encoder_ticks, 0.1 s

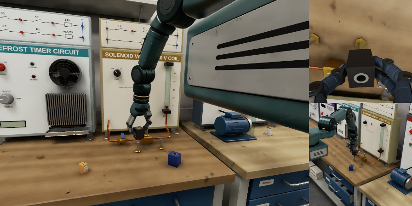R joints 10 -37 77 73 -4 23 -71, 570 156 88, 13 3 -99, -20 98 1, 26, tips 0 -20 122, 10 21 123, -10 21 123. Torso joints 823. Camera -13 267 313, 94 -28 -18, -28 -96 3
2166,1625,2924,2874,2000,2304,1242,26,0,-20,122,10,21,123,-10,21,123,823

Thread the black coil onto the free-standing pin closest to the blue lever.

2153,1642,2963,2840,2006,2303,1232,12,0,4,111,10,1,116,-10,1,116,823
